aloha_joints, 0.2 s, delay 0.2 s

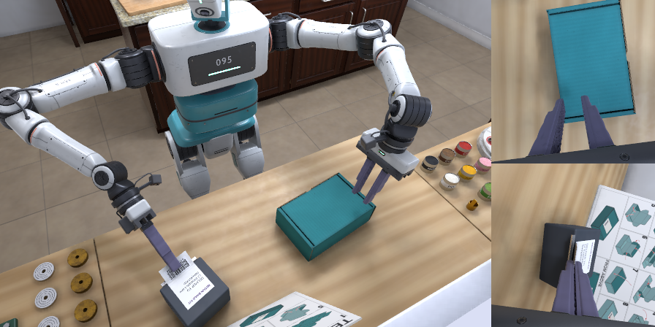R joints 108 80 -124 119 -135 26 -41, 562 -308 91, 78 27 -56, 53 18 83, 0. L joints 107 27 -108 59 -64 84 -53, 603 193 135, 3 -17 -98, -99 -15 0, 27. Torso joints 341. Base. Camera 933 -283 826, -60 27 -75, 41 91 -1
[1.873, 0.477, -1.882, 1.023, -1.115, 1.459, -0.920, 0.21, 1.888, 1.388, -2.158, 2.072, -2.358, 0.454, -0.718, 0.00, 0.341, 0.000, 0.000, 0.000]

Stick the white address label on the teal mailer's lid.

[1.873, 0.477, -1.882, 1.023, -1.115, 1.459, -0.920, 0.21, 1.970, 1.415, -2.138, 2.091, -2.175, 0.511, -0.873, 0.00, 0.341, 0.000, 0.000, 0.000]
